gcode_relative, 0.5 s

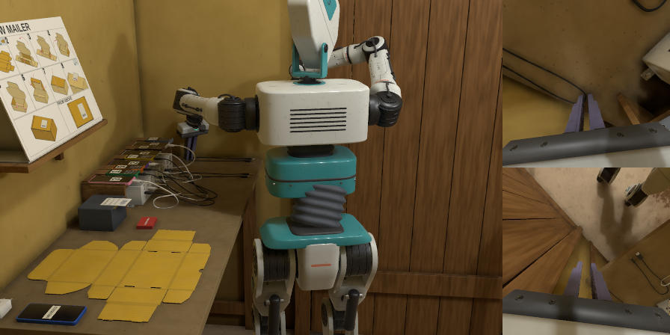R 511 -20 153, 17 8 -98, -44 90 0, 20. L 692 394 15, 30 18 -94, -51 86 0, 10. Base. Camera -1630 354 703, 95 -9 -31, -10 -99 -2

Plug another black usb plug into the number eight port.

T2 G91 G1 X-10.2 Y-3.9 Z18.0 A0.0 B-0.1 C2.2 S0.2
